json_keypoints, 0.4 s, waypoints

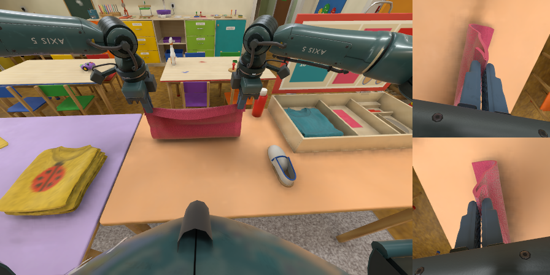R 539 -142 169, 23 0 -97, -97 -1 -23, 4. L 531 161 169, 22 0 -97, 97 1 22, 4. Base. Head -3 45. Camera 110 -4 446, 71 -4 -71, -5 -100 0
{"right": {"points": [511.4, -142.0, 285.7, 550.4, -141.6, 171.6, 526.9, -141.8, 166.1]}, "left": {"points": [504.2, 160.4, 286.2, 543.0, 160.8, 172.0, 519.4, 160.6, 166.6]}, "base": [0.0, 0.0, 0.000], "head": [-0.051, 0.787]}

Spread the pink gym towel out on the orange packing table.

{"right": {"points": [479.0, -142.2, 257.3, 509.8, -141.4, 140.8, 490.1, -141.6, 137.4]}, "left": {"points": [471.8, 161.1, 258.2, 501.9, 160.8, 141.7, 482.2, 160.6, 138.3]}, "base": [0.0, -0.1, 0.000], "head": [-0.049, 0.787]}
